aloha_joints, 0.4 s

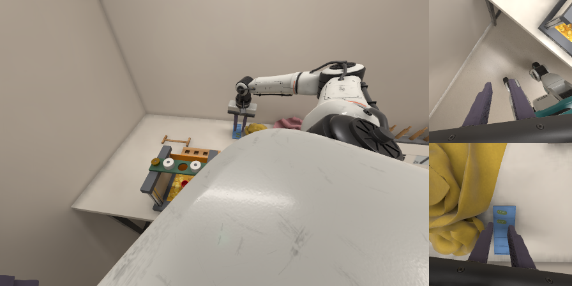R joints 108 95 -127 85 -98 68 -113, 330 -651 45, 4 -13 -99, 96 28 0, 30. L joints 111 36 -89 121 111 -92 -114, 339 109 269, 0 0 -100, -34 -94 0, 35. Torso joints 391. Base. Head -57 46. Camera 114 -68 561, 38 -58 -72, -84 -55 0
[1.930, 0.623, -1.558, 2.108, 1.931, -1.612, -1.993, 0.27, 1.884, 1.653, -2.220, 1.485, -1.703, 1.179, -1.968, 0.23, 0.391, 0.000, 0.000, 0.000, -0.994, 0.804]

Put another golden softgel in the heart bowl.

[1.932, 0.623, -1.556, 2.106, 1.935, -1.614, -1.993, 0.27, 1.833, 1.649, -2.174, 1.483, -1.695, 1.174, -1.968, 0.23, 0.389, 0.000, 0.000, 0.000, -0.993, 0.803]
